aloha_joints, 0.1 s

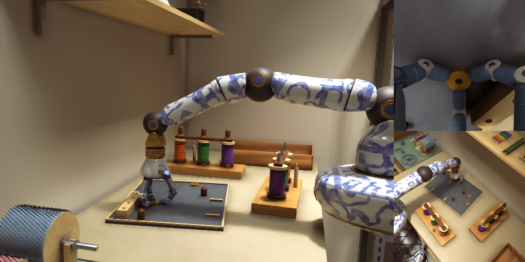R joints 5 76 20 45 -22 62 -1, 694 23 787, 0 0 -100, 98 20 0, 27, tips 0 -21 132, 18 11 132, -18 11 132. Torso joints 552. Base. Camera 258 1121 1189, 27 -95 -14, -96 -27 2
[0.089, 1.326, 0.342, 0.780, -0.380, 1.080, -0.016, 0.19, 0.000, -0.021, 0.132, 0.018, 0.011, 0.132, -0.018, 0.011, 0.132, 0.552, 0.000, 0.000, 0.000]

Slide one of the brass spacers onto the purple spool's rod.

[0.088, 1.330, 0.341, 0.776, -0.380, 1.079, -0.017, 0.07, 0.000, -0.018, 0.130, 0.013, 0.007, 0.129, -0.013, 0.007, 0.130, 0.552, 0.000, 0.000, 0.000]
